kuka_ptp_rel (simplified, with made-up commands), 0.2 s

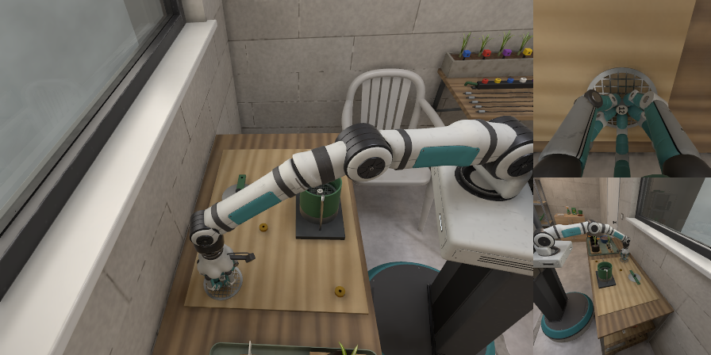R joints -24 75 45 0 60 -24, 718 299 30, 0 0 -100, 67 74 0, 19, tips 0 -17 147, 16 -5 147, 10 14 147, -11 15 147, -16 -5 148. Torso joints 728. Base. Camera 411 694 903, 23 -67 -70, -96 -27 -6

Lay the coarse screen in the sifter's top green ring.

PTP_REL {A1 0.00, A2 0.03, A3 -0.05, A4 0.00, A5 0.03, A6 0.00}
GRIP(0.3)
SET_thumb({thumb_x 0.0, thumb_y 2.9, thumb_z 0.1})
SET_index({index_x -3.2, index_y 1.1, index_z -0.7})
SET_middle({middle_x -2.6, middle_y -2.7, middle_z -0.8})
SET_ring({ring_x 2.2, ring_y -2.8, ring_z -0.8})
SET_little({little_x 4.0, little_y 1.0, little_z -0.8})
